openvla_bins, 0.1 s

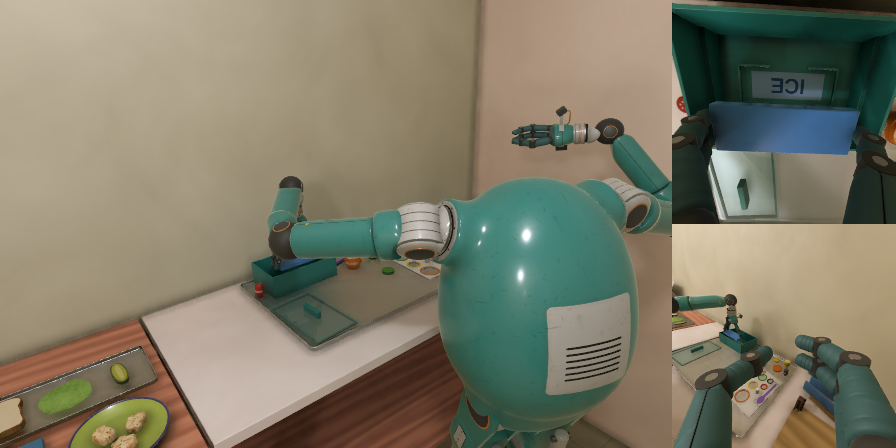R 547 -257 1331, -91 0 42, 35 -55 76, 24, tips 0 -21 145, 12 20 147, -12 20 147. L -123 107 1421, 5 92 38, 81 -26 52, 126, tips 0 82 141, 12 -81 143, -12 -81 143. Base. Camera 689, -6 -93 -35

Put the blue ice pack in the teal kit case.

128 128 128 128 128 128 50 128 128 128 128 128 128 128 128 128 127 133 131 128 128 128 255 128 128 128 128 128 128 128 128 128 128 128 128
